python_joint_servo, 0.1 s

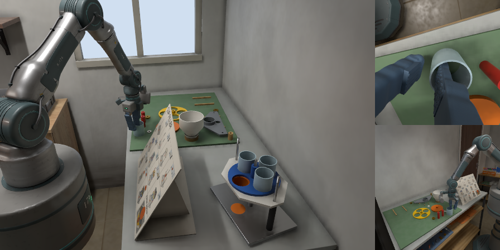R joints -59 48 100 -1 32 91, 322 481 62, 0 0 -100, 53 85 0, 21. Torso joints 243. Base. Camera 406 -735 733, 12 86 -49, 99 -15 -1
arm.servo_j([-1.028, 0.842, 1.746, -0.009, 0.553, 1.590])
arm.gripper.move(0.021)
torso.move(0.243)
base.move(0.000, 0.000, 0.000)

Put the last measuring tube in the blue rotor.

arm.servo_j([-1.030, 0.851, 1.752, -0.010, 0.534, 1.592])
